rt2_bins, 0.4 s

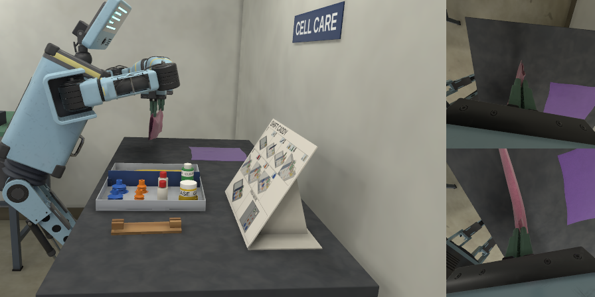R 414 30 181, 0 -1 -100, 92 -39 0, 2. L 501 222 182, -1 -1 -100, 91 -41 0, 2. Base. Camera -33 -1794 462, 39 89 -22, 92 -39 5

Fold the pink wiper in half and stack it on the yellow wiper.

0 128 128 128 128 128 128 248 128 128 128 128 128 128 248 118 84 109
